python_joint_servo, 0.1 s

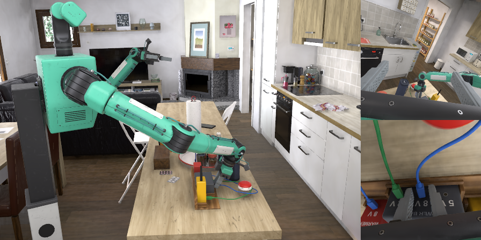R joints 55 28 -73 48 90 -82 -142, 641 -265 43, -30 30 -90, -43 -89 -15, 27. L joints 41 44 -7 107 -72 62 -21, 612 241 607, 41 -91 -7, -89 -41 19, 110. Torso joints 921. Base. Camera -142 -1482 767, 43 86 -27, 89 -45 -3
right.servo_j([0.962, 0.496, -1.269, 0.839, 1.569, -1.428, -2.485])
right.gripper.move(0.027)
left.servo_j([0.716, 0.760, -0.126, 1.871, -1.260, 1.081, -0.358])
left.gripper.move(0.110)
torso.move(0.921)
base.move(0.000, 0.000, 0.000)

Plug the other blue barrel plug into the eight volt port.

right.servo_j([0.965, 0.494, -1.268, 0.833, 1.570, -1.433, -2.489])
left.servo_j([0.716, 0.759, -0.127, 1.869, -1.260, 1.081, -0.359])
